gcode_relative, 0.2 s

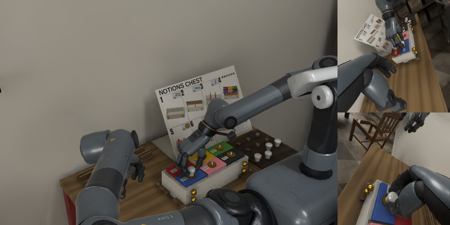R 495 -1 118, 1 -1 -100, 17 99 -1, 21, tips 16 28 123, 25 65 124, 6 66 124, -13 41 58. L 438 260 210, 1 0 -100, -52 85 0, 66, tips 17 -6 124, 27 -88 125, 6 -88 125, -13 -40 67. Base. Camera -333 623 936, 73 -47 -50, -54 -84 0

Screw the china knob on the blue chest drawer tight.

T1 G91 G1 X0.4 Y-0.8 Z-0.7 A0.0 B-0.1 C-10.4 S6.6
T1 M100 (ring) -0.1 0.9 -1.6
T2 G91 G1 X0.0 Y0.0 Z0.0 A0.0 B0.0 C0.0 S65.8
